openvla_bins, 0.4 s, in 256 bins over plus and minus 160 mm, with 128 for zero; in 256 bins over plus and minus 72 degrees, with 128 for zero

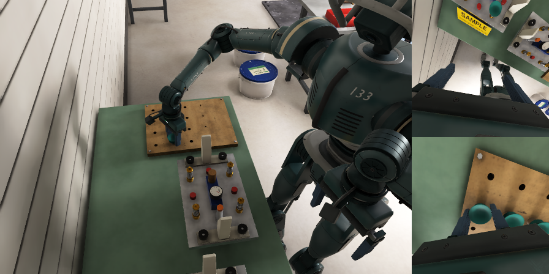R -125 7 1216, -2 70 72, -64 -56 53, 44. L 252 172 605, -2 70 72, -41 -66 63, 110. Base. Camera 902, 2 -70 -72

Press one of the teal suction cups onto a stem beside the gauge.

132 107 86 128 128 128 83 128 128 128 128 128 128 255 128 128 128
